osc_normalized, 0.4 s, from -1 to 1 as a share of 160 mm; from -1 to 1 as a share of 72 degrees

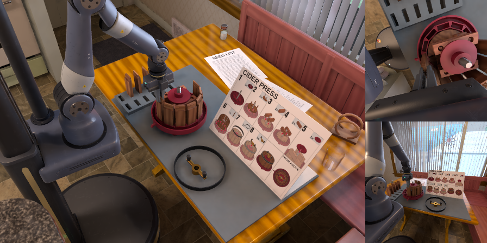R 378 8 921, 0 -1 -100, 100 10 0, 7. Base. Camera -15 -916 1862, 32 60 -73, 88 -48 0

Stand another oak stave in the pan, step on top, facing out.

[-0.001, -0.002, -0.057, 0.000, 0.000, 0.000, 1.00, 0.000, 0.000, 0.000]
